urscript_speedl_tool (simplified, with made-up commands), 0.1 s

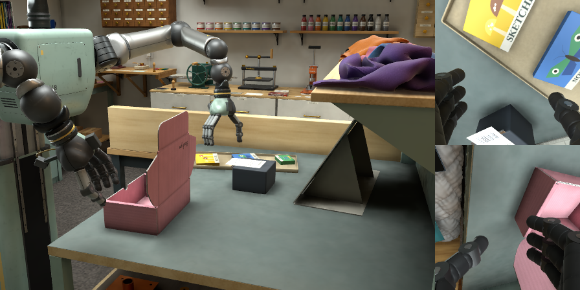R -256 358 932, 40 88 25, -5 -25 97, 47, tips 0 -33 145, 23 32 147, 0 32 146, -23 31 147. L 24 392 1518, 4 99 -16, 89 4 45, 104, tips 0 61 145, 23 -59 147, 0 -60 147, -23 -59 147. Base. Camera 1352, 0 26 96, 100 0 0

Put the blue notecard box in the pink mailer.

right: speedl(in_tool([0.000, 0.000, 0.000, 0.00, 0.00, 0.00]), a=5)
right: rq_move(159)
right: set_thumb([0.000, 0.000, 0.000])
right: set_index([0.000, 0.000, 0.000])
right: set_middle([0.000, 0.000, 0.000])
right: set_ring([0.000, 0.000, 0.000])
left: speedl(in_tool([0.121, 0.259, 0.007, 0.10, 0.08, 0.79]), a=5)
left: rq_move(44)
left: set_thumb([0.000, 0.000, 0.000])
left: set_index([0.000, 0.000, 0.000])
left: set_middle([0.000, 0.000, 0.000])
left: set_ring([0.000, 0.000, 0.000])
set_base([0.000, 0.000, 0.00])
